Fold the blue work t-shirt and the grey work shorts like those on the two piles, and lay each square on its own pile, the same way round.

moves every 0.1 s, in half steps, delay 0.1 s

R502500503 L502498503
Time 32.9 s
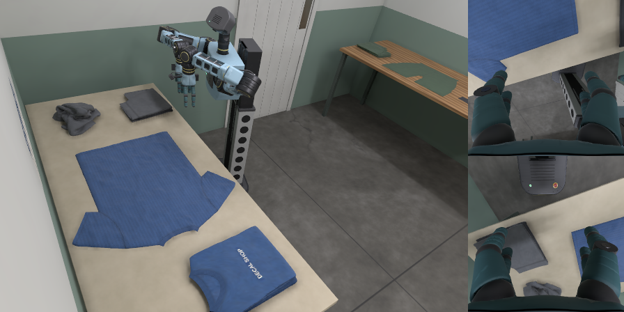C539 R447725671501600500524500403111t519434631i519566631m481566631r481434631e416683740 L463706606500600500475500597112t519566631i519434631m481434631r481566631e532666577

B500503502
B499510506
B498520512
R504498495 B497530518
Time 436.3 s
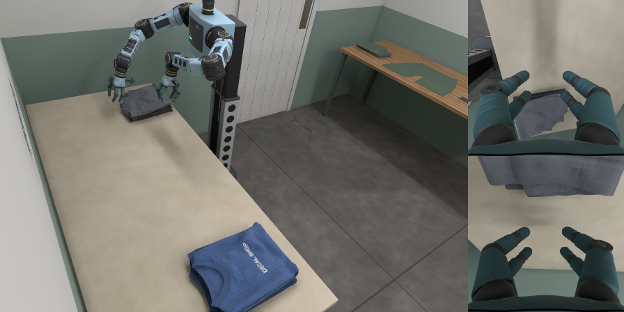C539 R353751667474595483558502419047t518468631i519532631m481532631r481468631e383679749 L433727634485598491417483447049t519533632i519467632m481468631r481533631e492654586

R510434515505500493500t500499500m500501500
R510442515
R511454512504500495500
R507470508503500496500
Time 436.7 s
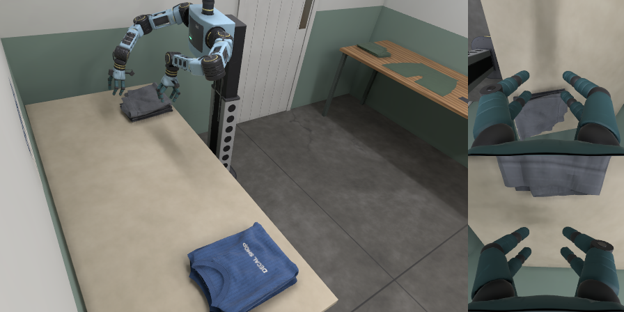C539 R354742669477596485558502419048t518467631i519532631m481532631r481467631e381675751 L433727634485598491417483447049t519533632i519467632m481468631r481533631e492654586

hold
hold
hold
hold
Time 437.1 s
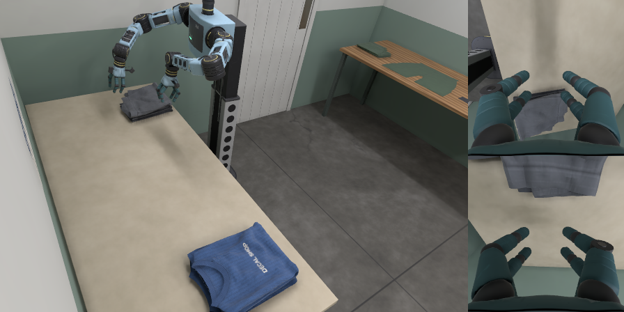C539 R355740669478597486558501419049t518467631i519532631m481532631r481467631e381674751 L433727634485598491417483447049t519533632i519467632m481468631r481533631e492654586

R508494514t500498500i500502500m500502500r500499500 Lt500501500i500498500m500498500r500501500
R515490526501500497500t500496500i500504500m500504500r500496500 Lt500504500i500496500m500496500r500504500
R524484544
R531480556503500496500t500496500i500505500m500505500r500495500 Lt500505500i500495500m500495500r500505500
R536478565503500494500t500497500
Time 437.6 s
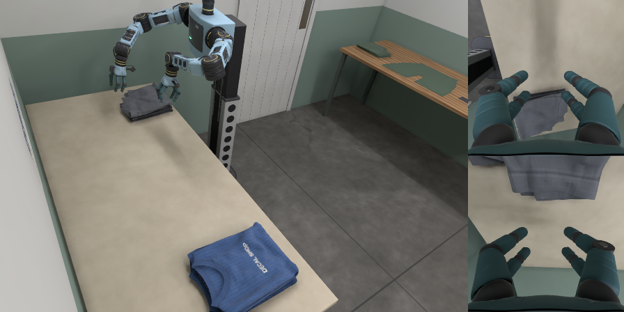C539 R356739672479597486558501419054t518464631i519535631m481535631r481465631e380674755 L433727634485598491417483447055t519536632i519465632m481465631r481535631e492654586

R536476569505500493500t500496500i500505500m500505500r500495500 Lt500504500i500495500m500495500r500504500
R537476571505500493500
R537476571t500496500i500505500m500505500r500495500 Lt500504500i500496500m500495500r500505500
R539476570503500494500r500497500
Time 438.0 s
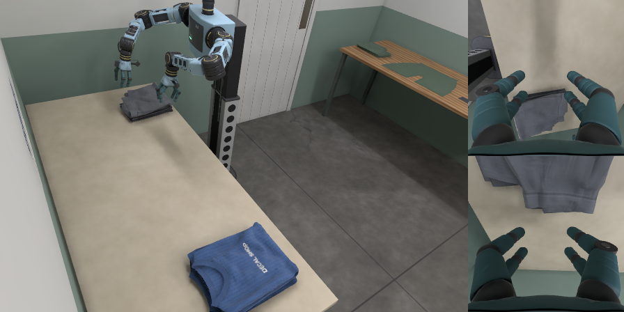C539 R363735684482598488558501419064t518460631i519540631m481540631r481460631e380671768 L433727634485598491417483447065t519540632i519460632m481460631r481540631e492654586

R539476570505500493500t500495500i500505500m500505500r500496500 Lt500505500i500495500m500495500r500505500
R539476570505500493500r500497500
R539476570505500493500t500495500i500504500m500505500r500495500 Lt500504500i500495500m500496500r500505500
R540476572505500493500t500497500i500503500
